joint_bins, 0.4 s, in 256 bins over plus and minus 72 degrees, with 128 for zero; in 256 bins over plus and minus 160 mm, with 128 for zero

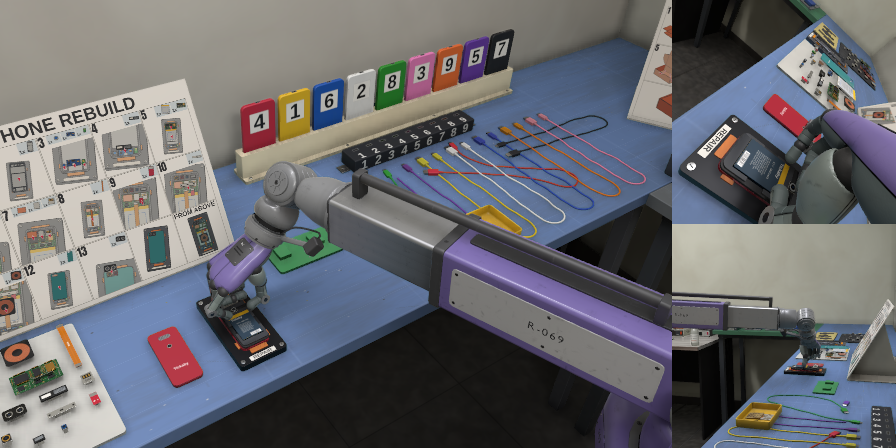R joints 24 86 157 36 -78 -78, 690 -160 29, -2 1 -100, 65 76 -1, 11, tips 17 27 104, 17 69 105, 7 36 86, -8 32 78, -18 32 70. Torso joints 592. Base. Camera 363 553 851, 18 -75 -63, -96 -26 3

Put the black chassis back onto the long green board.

129 128 133 129 128 127 20 128 127 128 128 126 128 127 128 128 127 128 128 128 128 128 128 128 128 128
